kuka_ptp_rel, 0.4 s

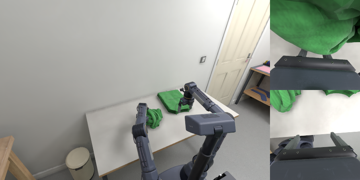R joints -13 7 -6 70 -20 105 3, 402 -294 233, 0 0 -100, 0 -100 0, 110. L joints -23 53 3 56 -21 81 -34, 576 15 12, 0 0 -100, -90 -44 0, 46. Torso joints 309. Base. Camera -245 450 1016, 77 -34 -55, -41 -91 -1

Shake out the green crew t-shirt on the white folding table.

R: PTP_REL {A1 0.02, A2 0.06, A3 -0.01, A4 -0.06, A5 0.01, A6 0.01, A7 -0.02}
L: PTP_REL {A1 -0.02, A2 0.36, A3 0.00, A4 -0.62, A5 0.05, A6 0.33, A7 -0.05}
L: GRIP(32.7)
